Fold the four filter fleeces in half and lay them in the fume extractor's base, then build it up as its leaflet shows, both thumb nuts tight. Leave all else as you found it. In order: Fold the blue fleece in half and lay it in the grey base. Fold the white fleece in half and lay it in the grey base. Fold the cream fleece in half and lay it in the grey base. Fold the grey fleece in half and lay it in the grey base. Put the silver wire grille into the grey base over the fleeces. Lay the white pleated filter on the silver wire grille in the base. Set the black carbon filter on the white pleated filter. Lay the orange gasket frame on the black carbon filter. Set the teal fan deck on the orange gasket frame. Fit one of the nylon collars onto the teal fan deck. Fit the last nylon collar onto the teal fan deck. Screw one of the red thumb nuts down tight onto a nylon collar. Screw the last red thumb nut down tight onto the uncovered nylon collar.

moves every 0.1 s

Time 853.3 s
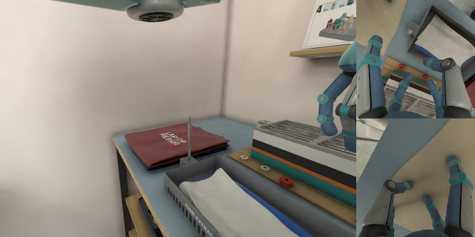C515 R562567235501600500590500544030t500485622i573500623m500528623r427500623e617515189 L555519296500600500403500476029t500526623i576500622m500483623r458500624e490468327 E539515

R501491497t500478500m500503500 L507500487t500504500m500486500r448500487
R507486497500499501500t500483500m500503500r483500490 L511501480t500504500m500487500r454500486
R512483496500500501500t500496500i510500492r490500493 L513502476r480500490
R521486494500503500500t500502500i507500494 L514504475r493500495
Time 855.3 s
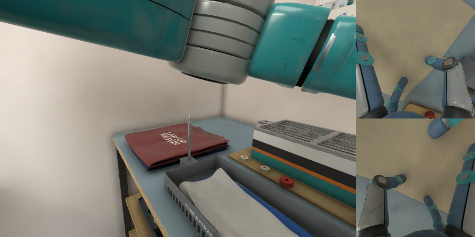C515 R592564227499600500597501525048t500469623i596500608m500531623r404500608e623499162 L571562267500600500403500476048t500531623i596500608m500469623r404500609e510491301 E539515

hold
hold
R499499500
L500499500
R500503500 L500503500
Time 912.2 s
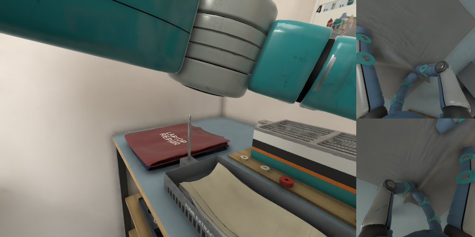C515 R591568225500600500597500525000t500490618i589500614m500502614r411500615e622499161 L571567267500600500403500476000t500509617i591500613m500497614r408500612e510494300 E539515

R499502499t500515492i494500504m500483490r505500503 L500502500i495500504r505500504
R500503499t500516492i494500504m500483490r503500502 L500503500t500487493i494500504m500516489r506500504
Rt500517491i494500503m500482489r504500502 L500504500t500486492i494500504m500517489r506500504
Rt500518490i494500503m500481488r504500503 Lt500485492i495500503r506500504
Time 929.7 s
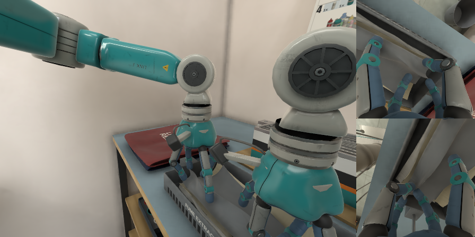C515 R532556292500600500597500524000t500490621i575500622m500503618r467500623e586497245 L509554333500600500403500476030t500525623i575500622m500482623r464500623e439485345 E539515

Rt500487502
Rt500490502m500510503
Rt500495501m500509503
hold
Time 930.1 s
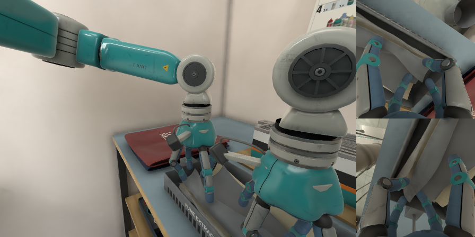C515 R532556292500600500597500524024t500476623i575500622m500514622r467500623e586497245 L509554333500600500403500476030t500525623i575500622m500482623r464500623e439485345 E539515

hold
hold
hold
hold
R499495499 L498496498
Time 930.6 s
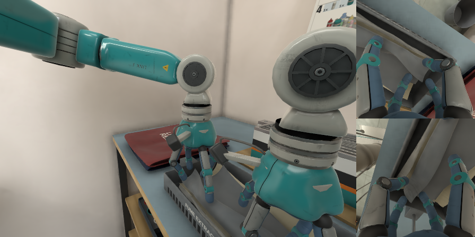C515 R532556292500600500597500524029t500475623i575500622m500518623r467500623e586497245 L509554333500600500403500476030t500525623i575500622m500482623r464500623e439485345 E539515

R497492498 L497492498
R494486496 L496486497
R492481495 L494481496
R493475495e499485504 L493475496
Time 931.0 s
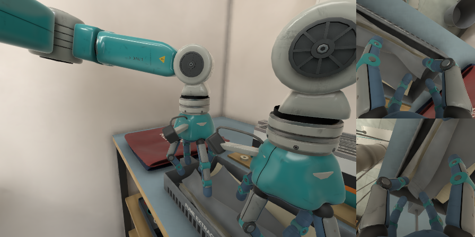C515 R530550291500600500597500524029t500475623i575500622m500518623r467500623e586495245 L507550332501600500403501476030t500525623i575500622m500482623r464500623e437482345 E539515

R494470496 L494470497
R498463499 L498464498
R501459500 L501459500
R503457501e501489501 L504456502e502476499
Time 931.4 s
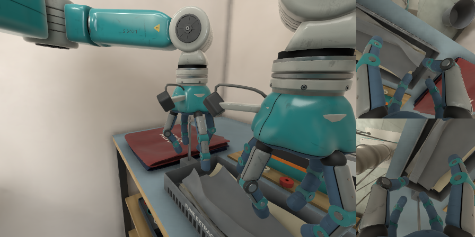C515 R529538291500600500597500524029t500475623i575500622m500518623r467500623e586487247 L506537331501600500403501476030t500525623i575500622m500482623r464500623e435475345 E539515

R504457502e502475501 L504457502
R504465502 L503464501
R503474501 L502473501
R501486500 L501485501
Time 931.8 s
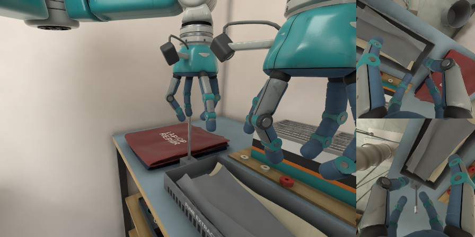C515 R530521291500600500597500524029t500475623i575500622m500518623r467500623e587477247 L508520332501600500403501476030t500525623i575500622m500482623r464500623e436467344 E539515

hold
hold
hold
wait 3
R499500499
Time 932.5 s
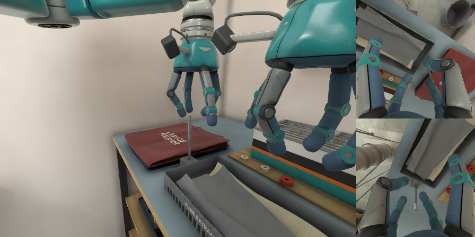C515 R531520292500600500597500524029t500475623i575500622m500518623r467500623e587477247 L508519332500600500403500476030t500525623i575500622m500482623r464500623e436466344 E539515

hold
hold
hold
E491506
E468524
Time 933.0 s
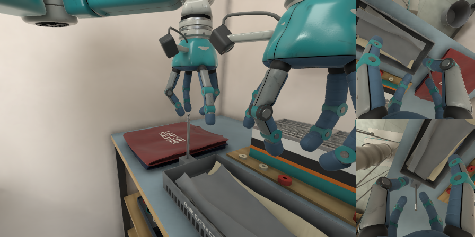C515 R530520292500600500597500525029t500475623i575500622m500518623r467500623e587477248 L507519332500600500403500475030t500525623i575500622m500482623r464500623e436466344 E538516

E437547
E413566
E407570
E423558
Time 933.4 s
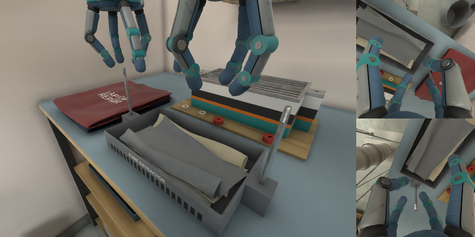C528 R511511297500600499584500554029t500475623i575500622m500518623r467500623e579468273 L477510329500600500416500446030t500525623i575500622m500482623r464500623e405458317 E518531

hold
hold
hold
hold
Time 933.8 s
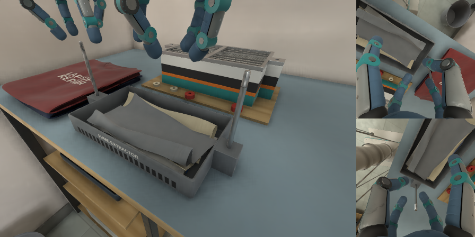C536 R499510296500600499574500567029t500475623i575500622m500518623r467500623e570467283 L460509321500600500425500433030t500525623i575500622m500482623r464500623e392457298 E512536

hold
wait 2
R500507500 L500508499
R501518500 L500519500
R501530501 L501531501
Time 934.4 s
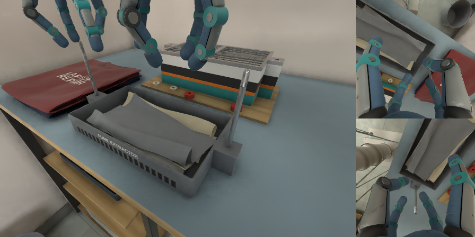C536 R499513296500600499574500567029t500475623i575500622m500518623r467500623e570470283 L460512321500600500426500433030t500525623i575500622m500482623r464500623e391459298 E512536

R501537502 L501539501
R502541501 L501543501
R502541501 L500543501500499500500
R502539501 L500540501
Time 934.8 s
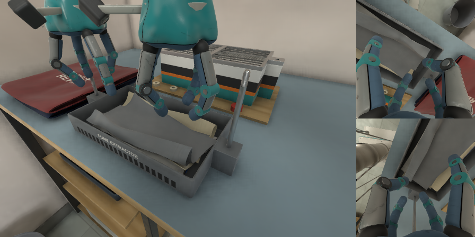C536 R500530297500600499574500567029t500475623i575500622m500518623r467500623e571480282 L461529322500600500426500433030t500525623i575500622m500482623r464500623e392469300 E512536

R501535501 L500537500500500500500
R501528500501500500500 L500530499e505512502
R501522500 L500523500e503509501
R500519499 L500518500
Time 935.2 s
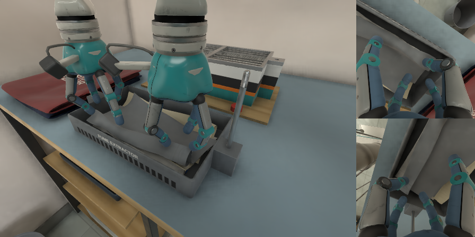C536 R501544297500600500574500567029t500475623i575500622m500518623r467500623e571487281 L461544323500600500426500433030t500525623i575500622m500482623r464500623e394475300 E512536

R499516499 L500517499
R500512499 L500512499
R500508499 L500508499r499500501
R500504499 L499504499r497500501
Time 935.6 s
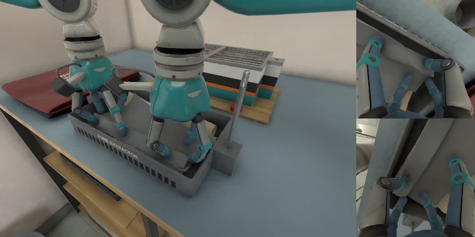C536 R501551297500600500574500567029t500475623i575500622m500518623r467500623e571491280 L461552323500600500426500433030t500525623i575500622m500482623r465500623e395479300 E512536

Lr496500502
Lr494500501
Lr493500501
Lr493500500
R499499500 L499500500r493500499
